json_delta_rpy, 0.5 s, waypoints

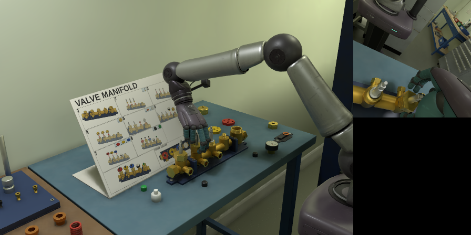R 500 160 88, 0 1 -100, -96 28 0, 46, tips 15 16 124, 24 77 125, 6 77 125, -10 40 66, -22 39 60. Base. Camera -217 966 632, 65 -65 -38, -71 -70 -1

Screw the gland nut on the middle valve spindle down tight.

{"arm": {"position": {"x": 0.6, "y": -0.8, "z": 0.1}, "rotation": {"roll": -0.5, "pitch": 0.0, "yaw": 3.6}, "thumb": {"thumb_x": 0.3, "thumb_y": -0.8, "thumb_z": 0.0}, "index": {"index_x": 0.0, "index_y": 0.4, "index_z": 0.0}, "middle": {"middle_x": 0.0, "middle_y": 0.4, "middle_z": 0.0}, "ring": {"ring_x": 0.0, "ring_y": -0.2, "ring_z": -0.2}, "little": {"little_x": 0.2, "little_y": -0.1, "little_z": 0.0}}, "base": {"forward": 0.0, "left": 0.1, "turn_left": 0.0}}
